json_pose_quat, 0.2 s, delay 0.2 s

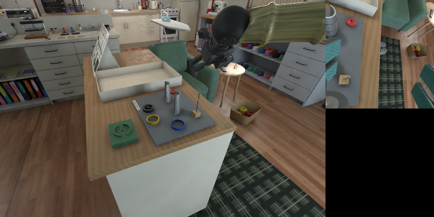R 645 -312 238, 68 -19 -71, -1 -97 25, 112. Camera 110 -19 475, 78 -17 -60, -22 -98 0
{"arm": {"position": [0.645, -0.312, 0.238], "rotation": [0.118, 0.925, 0.040, 0.360], "gripper": 0.112}}

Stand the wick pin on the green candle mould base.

{"arm": {"position": [0.620, -0.291, 0.234], "rotation": [0.045, 0.944, -0.022, 0.327]}}
